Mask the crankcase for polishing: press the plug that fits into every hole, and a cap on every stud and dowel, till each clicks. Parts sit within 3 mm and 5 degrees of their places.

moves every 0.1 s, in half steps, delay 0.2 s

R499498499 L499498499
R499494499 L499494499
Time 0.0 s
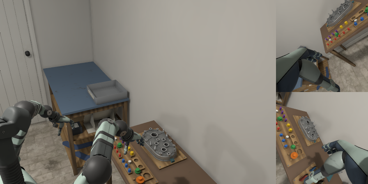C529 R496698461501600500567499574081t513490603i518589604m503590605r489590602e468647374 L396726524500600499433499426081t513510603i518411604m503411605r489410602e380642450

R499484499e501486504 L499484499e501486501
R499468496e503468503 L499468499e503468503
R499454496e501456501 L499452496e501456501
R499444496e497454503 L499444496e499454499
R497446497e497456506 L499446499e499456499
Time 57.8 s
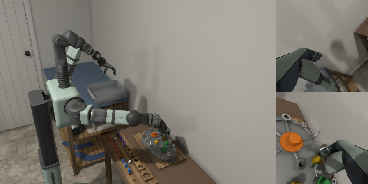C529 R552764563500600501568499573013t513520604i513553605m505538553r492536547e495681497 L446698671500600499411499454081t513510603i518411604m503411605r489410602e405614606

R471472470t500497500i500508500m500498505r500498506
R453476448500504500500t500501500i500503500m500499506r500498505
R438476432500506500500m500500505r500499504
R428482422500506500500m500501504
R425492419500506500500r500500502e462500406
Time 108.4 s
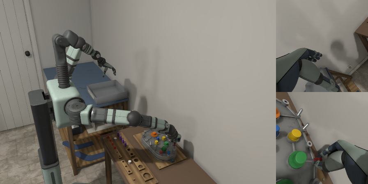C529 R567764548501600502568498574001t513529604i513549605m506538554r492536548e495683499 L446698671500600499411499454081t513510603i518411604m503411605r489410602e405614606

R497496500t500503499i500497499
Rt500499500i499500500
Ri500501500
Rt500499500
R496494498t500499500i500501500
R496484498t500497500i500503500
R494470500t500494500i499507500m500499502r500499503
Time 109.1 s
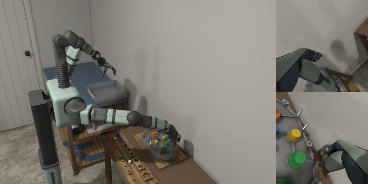C529 R567764548501600502568498574004t513528604i513551606m506538553r492536547e495683499 L446698671500600499411499454081t513510603i518411604m503411605r489410602e405614606

R483460500500494500500t500492500i499510499m500500504r500499504
R465458501500486500500i499507500m500499503r500499505
R439454500500478500500t500496500i500503500m499499506r500499505e490458452
R415454501500472500500m499500505e484456440
R397466502500468500500m499500505r500500503e480460439
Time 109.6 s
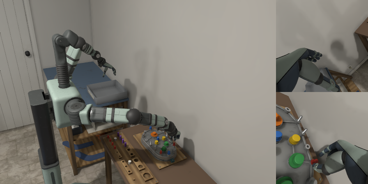C529 R564757548501600502564498577015t512520605i512560605m506537556r492534551e495676494 L446698671500600499411499454081t513510603i518411604m503411605r489410602e405614606

R385482502499468501500m500500502e480472444
R383498502500468503500m500500501
R384506503500468503500m500500501
R384512503500468500500
R384514503500468500500
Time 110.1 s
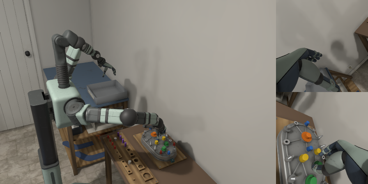C529 R538750548501600501541498591017t512519604i513560605m505536562r492534555e489667478 L446698670500600499411499454081t513510603i518411604m503411605r489410602e405614606

R383516502499468501500
R383520502499468501500
R385524502500468500500e496514490
R387526503500468500500e499516490
R388528502499468501500
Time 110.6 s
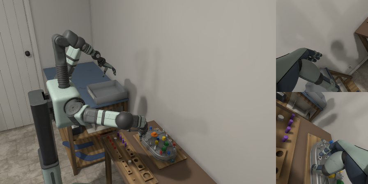C529 R508755549501600501514499599017t512519604i513560605m505536562r492534556e485666470 L446698670500600499411499454081t513510603i518411604m503411605r489410602e405614606

R388532502499468501500
R391540502500468500500
R397542502500470500500
R418538501500474500500
R442530500500480500500
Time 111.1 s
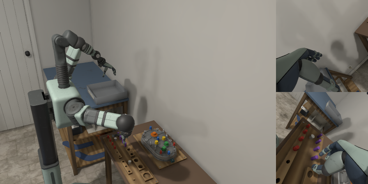C529 R479764549501600500484500599017t512519604i513560605m505536562r492534556e487671471 L446698671500600499411499454081t513510603i518411604m503411605r489410602e405614606

R469516499
hold
hold
R499500499
R499502499t500502500i500498500
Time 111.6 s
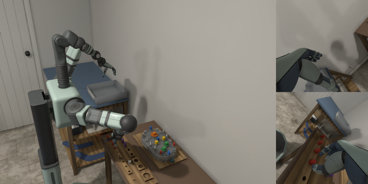C529 R467770550501600500471500596017t512519604i513560605m505536562r492534556e490675476 L446698671500600499411499454081t513510603i518411604m503411605r489410602e405615606

R499514499t500505500i500494500
R500526500
R500528500t500505500i500494500
R497520500t500504500i500494500
R497510500t500504500i500494500
R497502500500500500500t500504500i501494500
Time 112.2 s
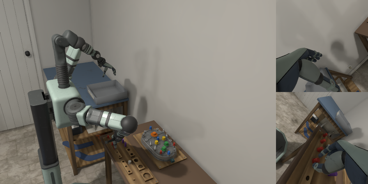C529 R467775550500600500471500596009t512524605i513555606m505536562r492534556e490678478 L446698671500600499411499454081t513510603i518411604m503411605r489410602e405615606

Rt500504500i501494500
R499500499i501495500
Rt501504499i501495498m500500499r500500499
Rt501507497i501492496m500500497r500500497
hold
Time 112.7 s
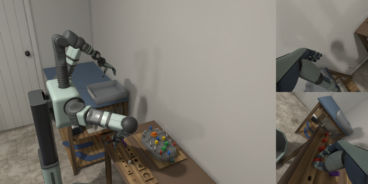C529 R467776550500600500471500596003t512527605i513549607m505536563r492534556e491679479 L446698671500600499411499454081t513510603i518411604m503411605r489410602e405614606

R497498500t500509497i501490497m500500497
R497478500m500500497r500500498e495494489
R500460500r500500498e492480483
R517458500500506500500t501509498m500500497r500500498
R537464504500514500500
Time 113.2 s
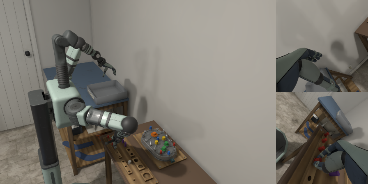C529 R467775550500600500471500596002t512528604i513548606m505537559r492534552e490678478 L446698671500600499411499454081t513510603i518411604m503411605r489410602e405615606

R563466508500522500500m500500497r500500498
R585462510500528500500
R597464512500532500500
R599468511500532500500t502509498m500501499r500501499
R600472512499532499500
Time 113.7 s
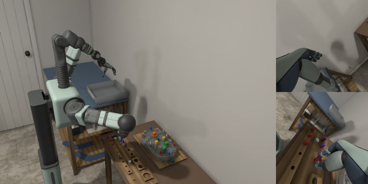C529 R477766551500600500482500598002t512528604i513548606m505537555r492534550e488671473 L446698671500600499411499454081t513510603i518411604m503411605r489410602e405615606

R600474512499532499500
R603476512500532500500e507496516
R603478512500532500500
R602482511499532499500
R603484512499532499500
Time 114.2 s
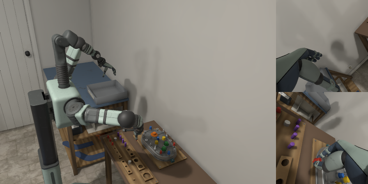C529 R507757554500600500514500599002t513528605i513548606m505538554r492535549e488667475 L446698671500600499411499454081t513510603i518411604m503411605r489410602e405614606

R603486512500530497500
R603486512501530499500
R603490512500532500500
R603496512499532499500
R600508512499532499500
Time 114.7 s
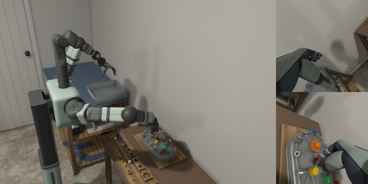C529 R535753557500600500541500591002t513528605i513548606m505538554r492535549e491667485 L446698671500600499411499454081t513510603i518411604m503411605r489410602e405614606

R592518509500532497500
R571522507500526497500
R549522505500518497500
R524518502500510500500
R507514499
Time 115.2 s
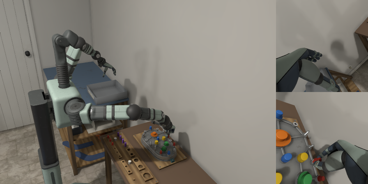C529 R559756559500600500565500576002t513528605i513548606m505538554r492535549e495674501 L446698671500600499411499454081t513510603i518411604m503411605r489410602e405614606

R499508499
R496502498500500497500
hold
hold
R497498500501500499500
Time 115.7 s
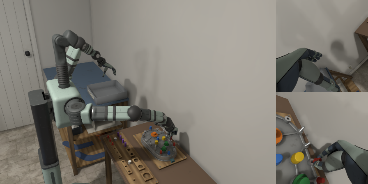C529 R563760560500600500568500573002t513528605i513548606m505538554r492535549e495678505 L446698671500600499411499454081t513510603i518411604m503411605r489410602e405614606

R497502500
R497510500
R497514500
R497510500
hold
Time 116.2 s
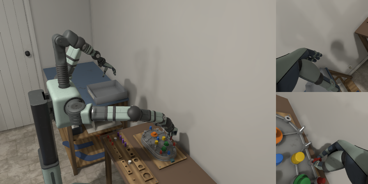C529 R563761560501600501568499573002t513528605i513548606m505538554r492535549e495679504 L446698671500600499411499454081t513510603i518411604m503411605r489410602e405614606

hold
hold
R496508498t501512496i502488496r499501499
R496518498t501513496m500500499
R496526498
R496528496i502487495r500500499
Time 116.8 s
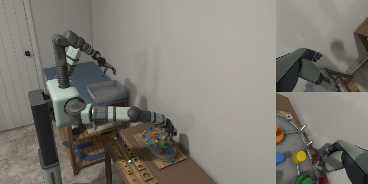C529 R563763560501600501568499573002t513528605i513548606m505538554r492535548e495681505 L446698671500600499411499454081t513510603i518411604m503411605r489410602e405614606

R494536494
R493544493
R495544491
R495540491
R494522494e499514496
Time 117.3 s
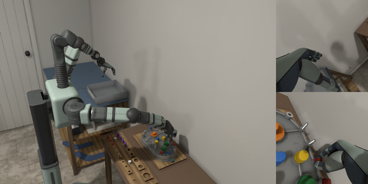C529 R563765560503600502568497573002t512528605i514546606m505538553r491536547e495684506 L445698671500600499411500454081t513510603i518411604m503411605r489410602e406614607

R496504496e500502492
R496498496e502496493
R494494497e501492499
hold
hold
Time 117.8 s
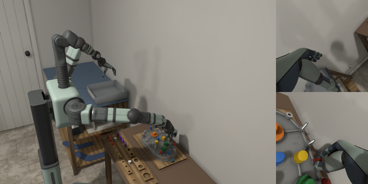C529 R563765560501600501568499573002t512527605i514546605m505538553r491536547e495683505 L446698671499600499411499454081t513510603i518411604m503411605r489410602e406615607

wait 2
Rt501509498i502490497
R496498498t500503499i500497499
Rt500499500i500501500
hold
Rt500499500
R499496499t500499500i500500499
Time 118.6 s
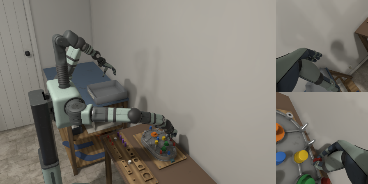C529 R563764560501600501568499573004t512527605i513549606m505538553r491536547e495682505 L446698671500600499411499454081t513510603i518411604m503411605r489410602e405614606

R499482499t500497500i499502500
R494470500t500494500i499508499m500499502r500499502
R477466500501494499500t500492500i499511499m500498504r500498505
R458470499500486500500m500498505r500498506
R429470498500476500500t501497500i500505500m500500506r500499505
R407472498500470500500r500500504
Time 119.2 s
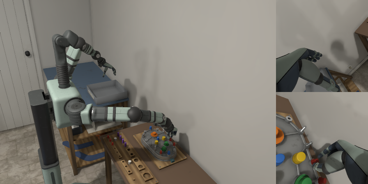C529 R561760560501600501567499574012t512522605i513556605m505537555r491535549e495678502 L446698671500600499411499454081t513510603i518411604m503411605r489410602e405614606

R393480498501468501500m500501503
R388492499501468501500m500500502
R385502499499468501500i500499500m500500502e488488456
R387506498499468501500
R387508498499468501500
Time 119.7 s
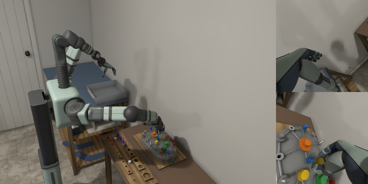C529 R538755560501600502546498589018t513518605i513561605m505536561r491534555e493669488 L446698670500600499411499454081t513510603i518411604m503411605r489410602e405614606

R387510498500468500500
R388512499500468500500
R388516499500468500500
R388516499499468501500e500510494
R388520496499468501500
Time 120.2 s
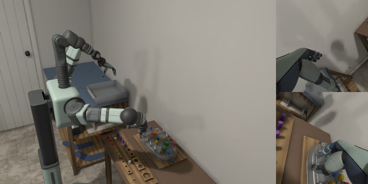C529 R509757559501600501519499598017t513518605i513560605m505536562r491534555e490667480 L446698671500600499411499454081t513510603i518411604m503411605r489410602e405614606

R390522498501468501500
R390524498501468501500
R391528499500468500500
R398534498499470501500
R418532498499476501500
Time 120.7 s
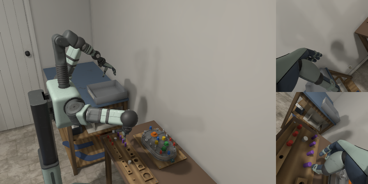C529 R483763559500600501493499600017t513518605i513560605m505536562r491534555e491670480 L446698671500600499411499454081t513510603i518411604m503411605r489410602e405614606

R442524500500482500500
R469514499500490500500
R487504498
hold
hold
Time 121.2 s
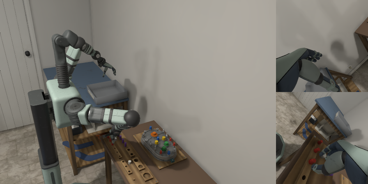C529 R462770559500600500471500596017t513518605i513560605m505536562r491534555e493676488 L446698671500600499411499454081t513510603i518411604m503411605r489410602e405614606

hold
hold
R501500501
R503502500
hold
hold
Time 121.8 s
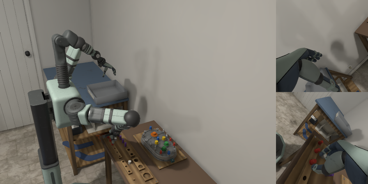C529 R462770559500600500471500596017t513518605i513560605m505536562r491534555e493676488 L446698671500600499411499454081t513510603i518411604m503411605r489410602e405614606

R497498500
hold
R497506500t500505500i500497500
R497520500t500507500i500495500
R496526498
R499524499t500506500i500495500e501524501
R499516499t500506500i500495500
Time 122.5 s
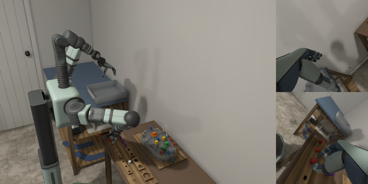C529 R462773559500600500471500596013t513522605i513558605m505536562r491534555e494677489 L446698671500600499411499454081t513510603i518411604m503411605r489410602e405614606

Rt500506500i501495500
Rt500506499i501495500
Rt500506499i501495500
Rt500504499i500497499
Rt501507497i501493497m500500498r500500498
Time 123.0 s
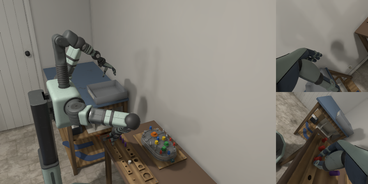C529 R462776559500600500471500596002t513530605i513552606m505536562r491534555e494681489 L446698671500600499411499454081t513510603i518411604m503411605r489410602e405614606

Rt501508497i501493497m500500497
R499502501t501509497i501491497r500500498
R497490500i501492498m500500497r500500498
R497468500m500500497r500500498
R506458500500504500500
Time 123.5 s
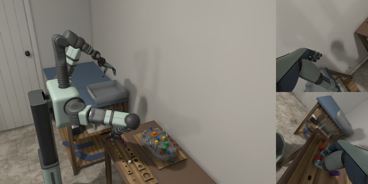C529 R462776559500600500471500596000t513531604i513551605m505536560r491534553e494681489 L446698671500600499411499454081t513510603i518411604m503411605r489410602e405614606

R514464500500510500500t500508498m500500497r500500498
R531470501500520500500
R548468501500528500500m500500498r500501498
R561466500500534500500
R566470500500536500500
